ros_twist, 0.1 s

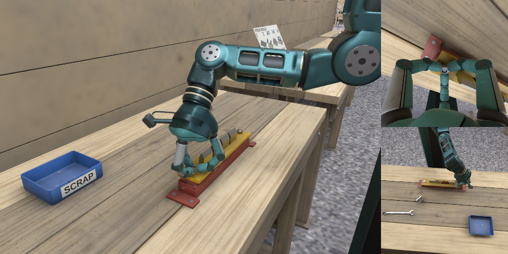R 372 31 49, 0 -1 -100, -41 -91 0, 13, tips 0 -15 135, 13 7 136, -13 8 135. Base. Camera 301 563 389, 13 -91 -40, -99 -15 1

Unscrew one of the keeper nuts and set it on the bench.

twist: {linear: {x: 0.000, y: 0.000, z: 0.000}, angular: {x: 0.02, y: 0.01, z: 1.84}}
gripper: {position: 0.000}
thumb: {thumb_x: 0.000, thumb_y: -0.010, thumb_z: 0.014}
index: {index_x: 0.000, index_y: 0.000, index_z: 0.000}
middle: {middle_x: 0.000, middle_y: 0.000, middle_z: 0.000}
cmd_vel: {linear: {x: 0.000, y: 0.000}, angular: {z: 0.00}}
